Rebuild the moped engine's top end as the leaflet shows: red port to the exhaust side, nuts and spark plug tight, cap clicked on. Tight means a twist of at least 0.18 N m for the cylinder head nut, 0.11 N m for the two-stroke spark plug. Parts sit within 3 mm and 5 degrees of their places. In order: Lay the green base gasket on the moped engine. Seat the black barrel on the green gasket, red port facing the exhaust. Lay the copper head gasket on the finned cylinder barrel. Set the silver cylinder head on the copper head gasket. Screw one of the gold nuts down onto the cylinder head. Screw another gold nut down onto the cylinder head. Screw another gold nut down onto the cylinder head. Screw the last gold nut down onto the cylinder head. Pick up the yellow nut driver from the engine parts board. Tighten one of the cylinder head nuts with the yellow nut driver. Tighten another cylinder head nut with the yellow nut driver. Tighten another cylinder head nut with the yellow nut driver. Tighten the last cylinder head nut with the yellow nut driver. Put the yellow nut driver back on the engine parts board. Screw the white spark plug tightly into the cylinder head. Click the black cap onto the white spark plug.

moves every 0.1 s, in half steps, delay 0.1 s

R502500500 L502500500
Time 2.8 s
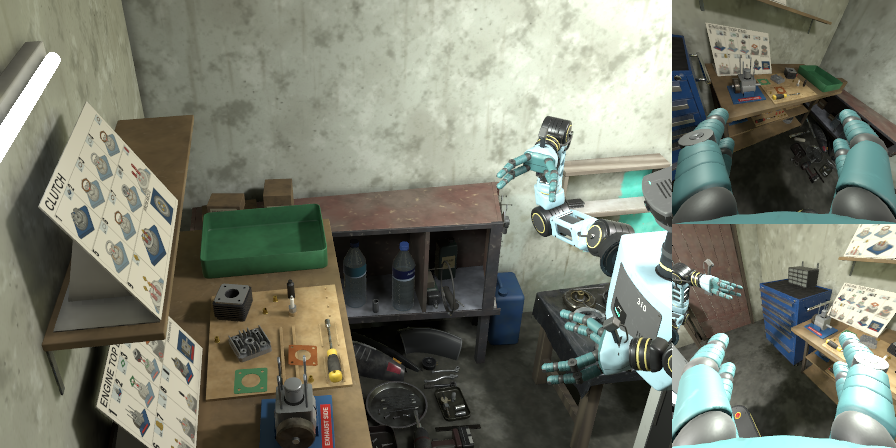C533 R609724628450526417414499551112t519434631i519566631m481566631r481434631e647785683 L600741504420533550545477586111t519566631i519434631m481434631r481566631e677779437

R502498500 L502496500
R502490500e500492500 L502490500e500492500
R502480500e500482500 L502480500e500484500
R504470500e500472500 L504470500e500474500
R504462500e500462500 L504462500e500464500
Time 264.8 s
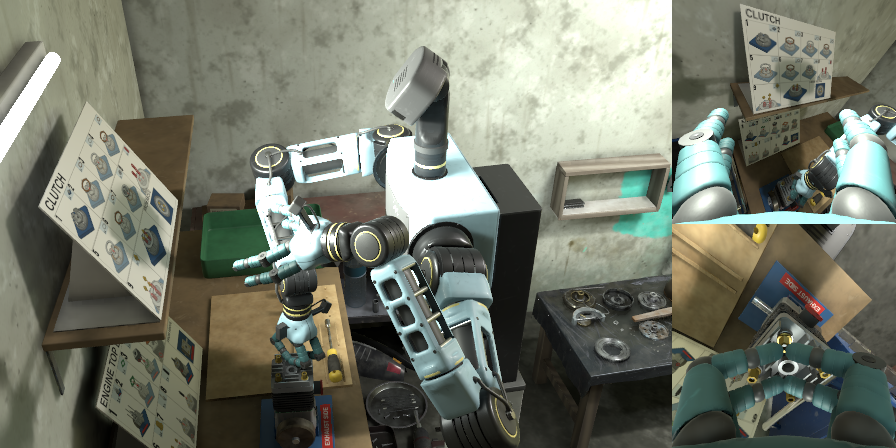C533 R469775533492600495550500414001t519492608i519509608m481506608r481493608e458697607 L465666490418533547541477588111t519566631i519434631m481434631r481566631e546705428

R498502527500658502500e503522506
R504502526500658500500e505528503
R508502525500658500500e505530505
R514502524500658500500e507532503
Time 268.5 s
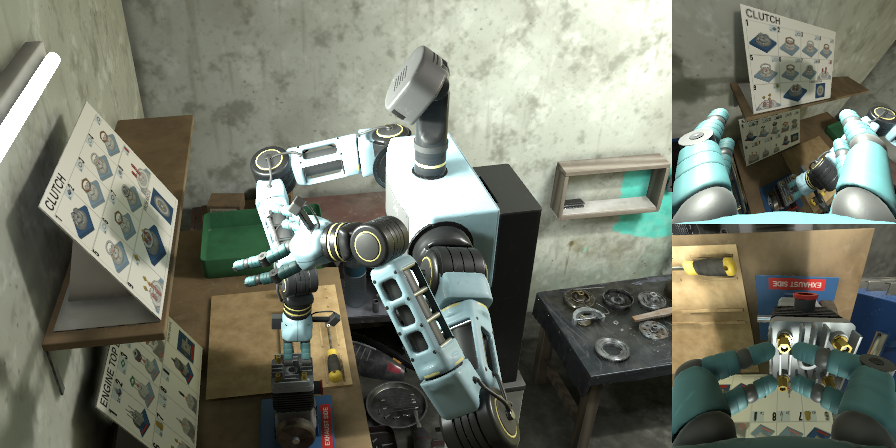C533 R468775535491600498520500402014t519485609i519514609m481514609r481486609e458698607 L465666490418533547541477588111t519566631i519434631m481434631r481566631e546705428

R518500485498344500500e498482498
R523498489498344500500e499482492
R525498492498344500500e499486494
R528498498500342500500e499486494
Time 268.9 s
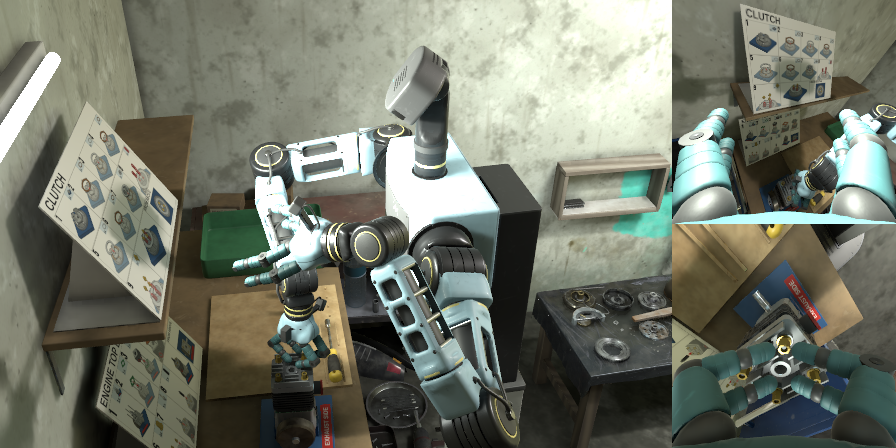C533 R471775531497600491593500463014t519485609i519514609m481514609r481486609e457694606 L465666490418533547541477588111t519566631i519434631m481434631r481566631e546705428

R527500504500342500500e499490496
R525500508500342500500e499490496
R524500515500344500500e499490496
R521500517500352500500e499490496
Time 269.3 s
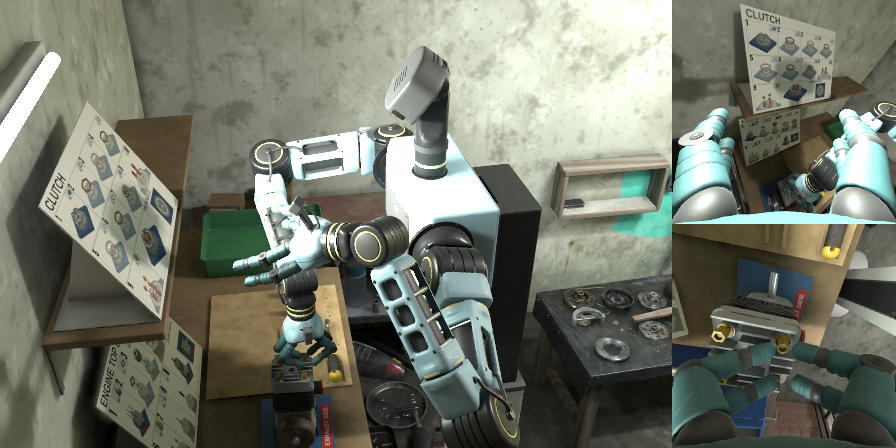C533 R475775531504600492592500538014t519485609i519514609m481514609r481486609e457692606 L465666490418533547541477588111t519566631i519434631m481434631r481566631e546705428

R514500516500392500500
hold
R505498505500476500500
hold
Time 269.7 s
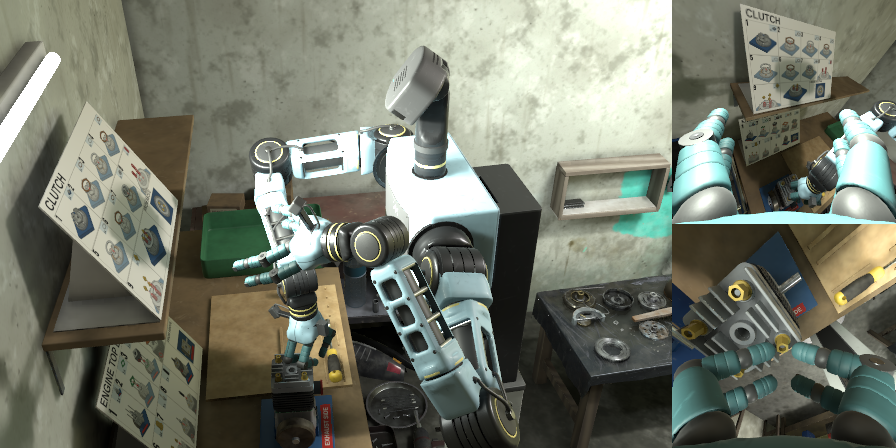C533 R478775533508600496549500587014t519485609i519514609m481514609r481486609e457691605 L465666490418533547541477588111t519566631i519434631m481434631r481566631e546705428

hold
hold
Rt500505500i500495500m500495500r500505500
R500500502
Rt500505500i500495500m500495500
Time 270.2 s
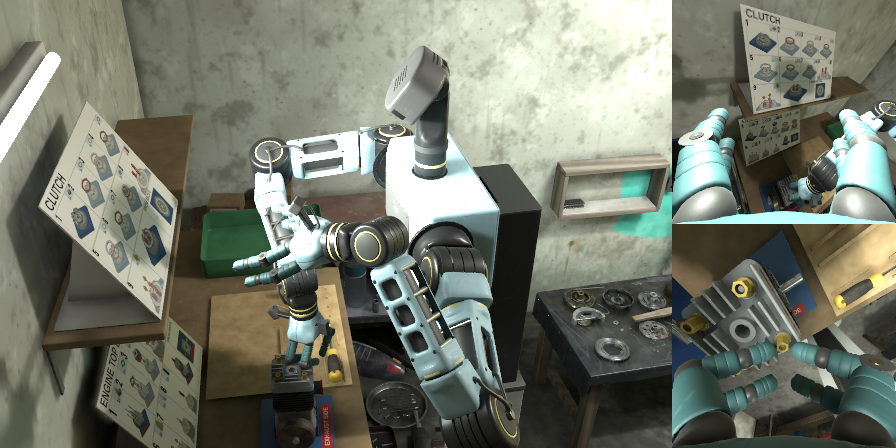C533 R478775533508600496546500589009t519487609i519513609m481512609r481488609e457691605 L465666490418533547541477588111t519566631i519434631m481434631r481566631e546705428

Rt500500499i500495500m500495500r500505500
Ri500501500m500495500r500505500
Rt500499500i500501500m500495501
Rt500503499i500496497m500497498r500502498
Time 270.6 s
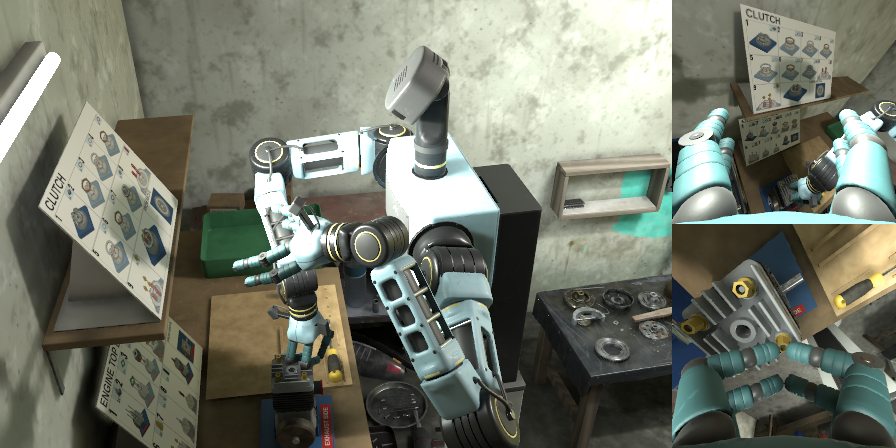C533 R478775533508600496547500589005t519488609i519510609m481507609r481492609e457691605 L465666490418533547541477588111t519566631i519434631m481434631r481566631e546705428

Ri500494497m500498497r500502497
R500500498498524500500t500504498m500498496r500503497
R495500493498568500500
R488500488498610500500t500502499i500497499m500498498
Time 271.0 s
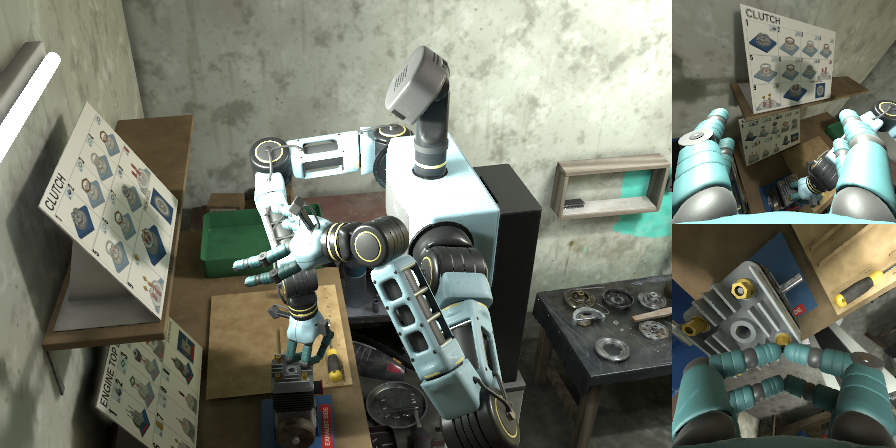C533 R478775533508600495552500585001t519491608i519508608m481506608r481493608e457691605 L465666490418533547541477588111t519566631i519434631m481434631r481566631e546705428

R484500486500636498500e500508502
R480502491500646498500e500506502
R477502495500648500500
R476502499500646500500
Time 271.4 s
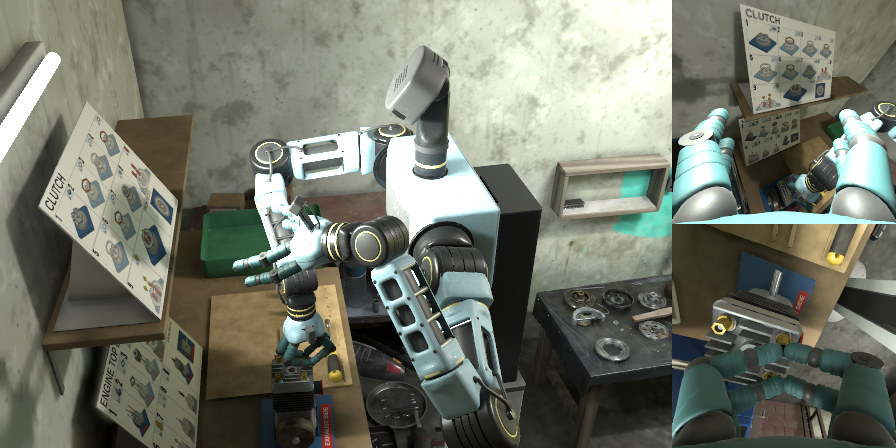C533 R475775531503600491596500529001t519491608i519508608m481506608r481494608e457692605 L465666490418533547541477588111t519566631i519434631m481434631r481566631e546705428

R477502505500646500500
R477502509498648500500
R480502515498648500500e501514506
R483502519500648502500e502516500
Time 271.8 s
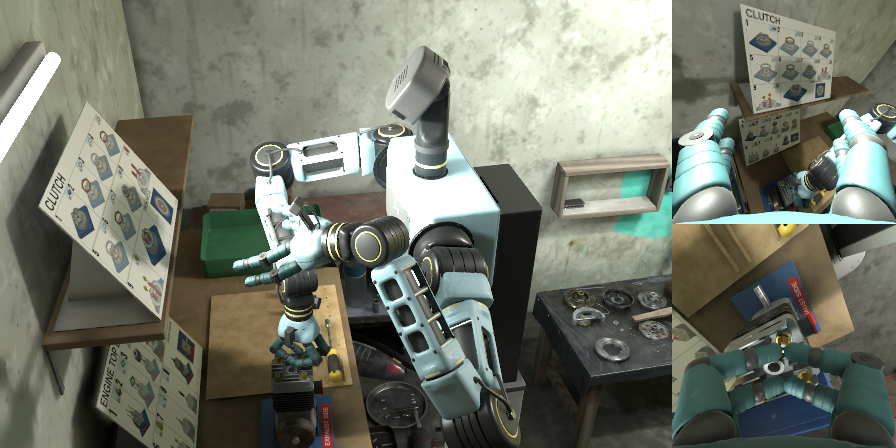C533 R471775531496600492586500449001t519491608i519508608m481506608r481494608e458695606 L465666490418533547541477588111t519566631i519434631m481434631r481566631e546705428

R487502522500648502500e502518502
R492502525500648500500e503520504
R496502527500648500500e503522506
R502504528500646500500e503524508
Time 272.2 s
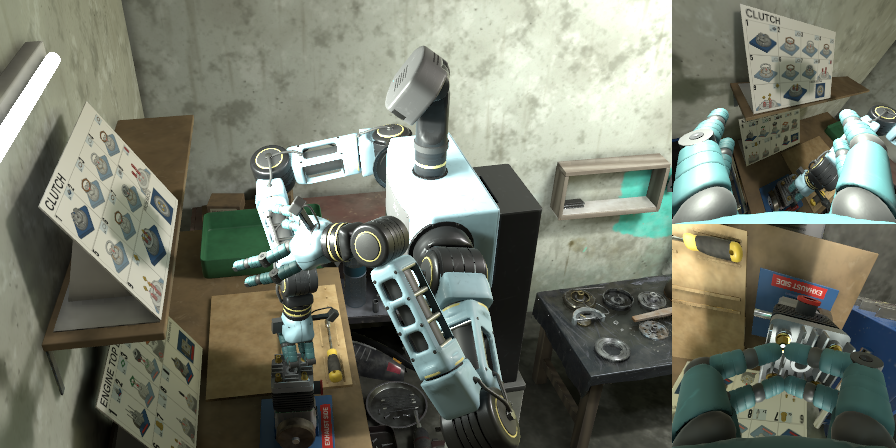C533 R468775534491600498521500402001t519491608i519508608m481506608r481494608e458697607 L465666490418533547541477588111t519566631i519434631m481434631r481566631e546705428

R508504527500648502500e505528505
R512504525500648502500e505530507
R517504522500648502500e507532505
R521504519500646500500e507532505
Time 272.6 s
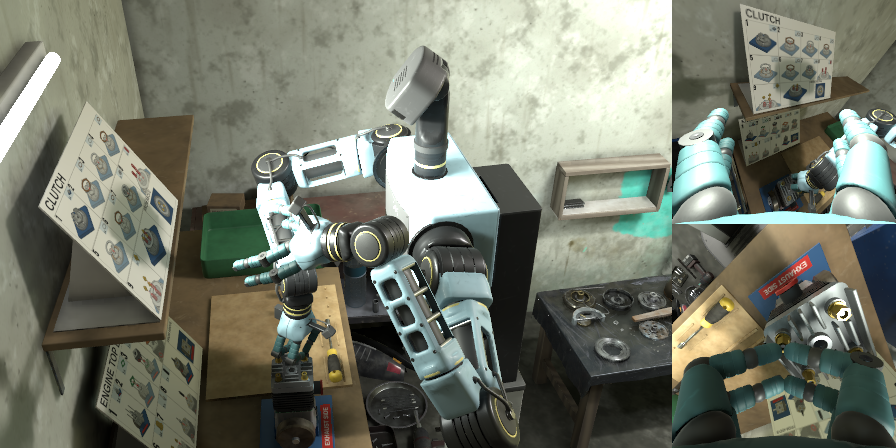C533 R469775538492600505442500418001t519491608i519508608m481506608r481494608e458701608 L465666490418533547541477588111t519566631i519434631m481434631r481566631e546705428

R524504515502646500500e509534505
R522504511502622500500e507528505
R515504506502580500500
hold
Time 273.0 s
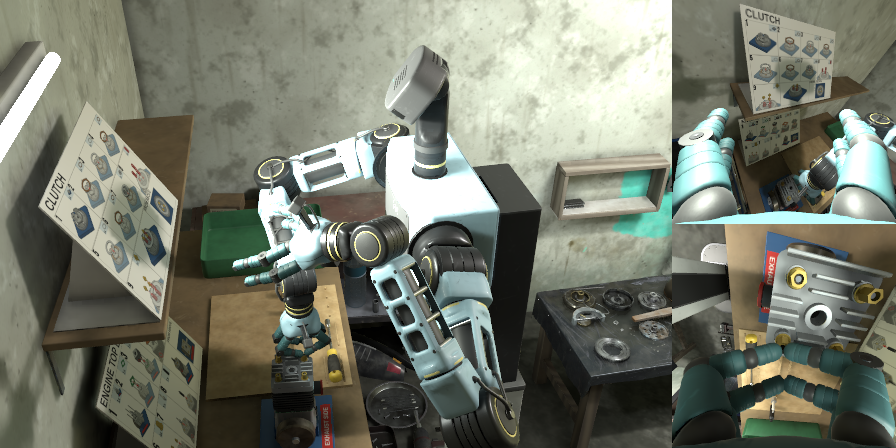C533 R472775541498600509402500481001t519491608i519508608m481506608r481494608e460706609 L465666490418533547541477588111t519566631i519434631m481434631r481566631e545705428

hold
hold
hold
R507504503500522500500
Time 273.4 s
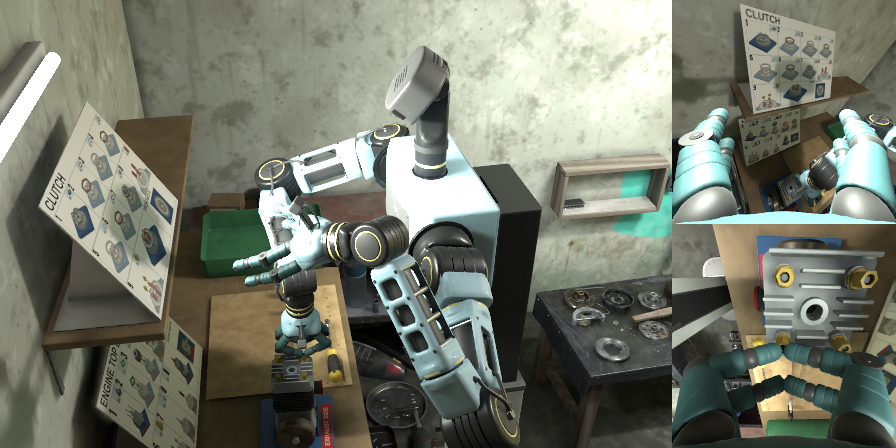C533 R473775541499600509400500491001t519491608i519508608m481506608r481494608e460707610 L465666490418533547541477588111t519566631i519434631m481434631r481566631e546705428

R510504503500546500500
R514504502500564500500
R514504500502570500500
R516504498502572500500
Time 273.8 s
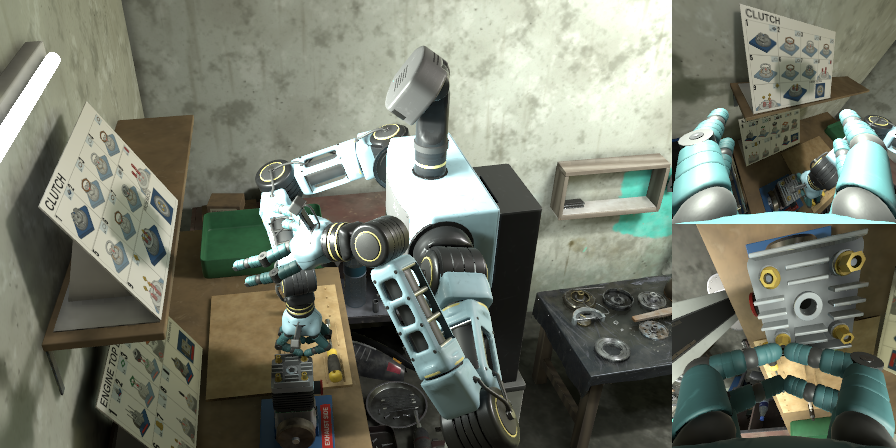C533 R474775541501600509401500516001t519491608i519508608m481506608r481494608e460708610 L465666490418533547541477588111t519566631i519434631m481434631r481566631e546705428

R514504498502570500500
R512504498500552500500
Rt500502499i500495498m500496498r500503498
hold
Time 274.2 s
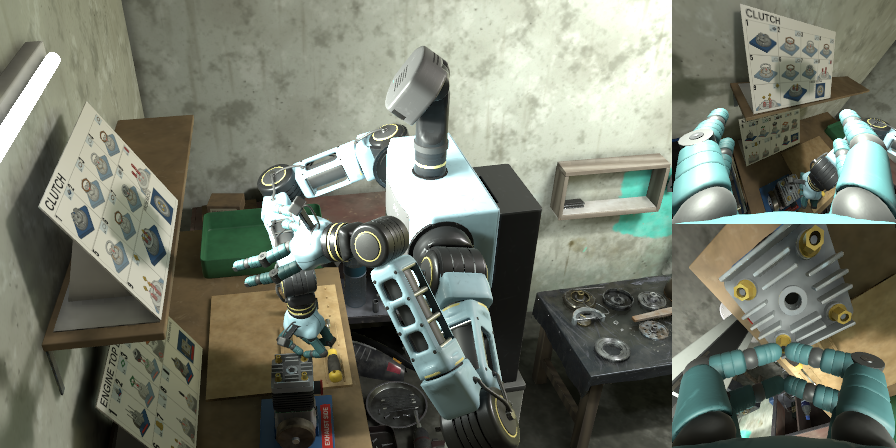C533 R475775540504600508413500549002t519491608i519509608m481506608r481494608e461711611 L465666490418533547541477588111t519566631i519434631m481434631r481566631e546705428

Rt500503499i500494497m500496497r500504497
hold
Rt500504498i500493496m500495496r500505496
R503502506502494498500t500502499i500496498m500497498r500503498
R503500508502486498500t500499500i500500499m500500501r500500501e496488499
R499500510502462500500t500498500i500502500m500502500r500497500
